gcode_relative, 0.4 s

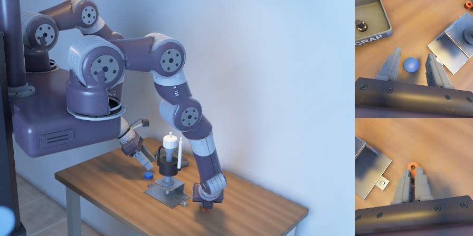R 501 -112 22, 40 54 -74, 80 -59 0, 11. L 450 148 62, 51 -42 -75, -63 -78 1, 48. Base. Camera -337 -982 803, 58 72 -37, 79 -60 6

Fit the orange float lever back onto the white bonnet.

T1 G91 G1 X0.0 Y0.0 Z0.0 A0.0 B0.0 C0.0 S0.3
T2 G91 G1 X0.0 Y0.0 Z0.0 A0.0 B0.0 C0.0 S58.1
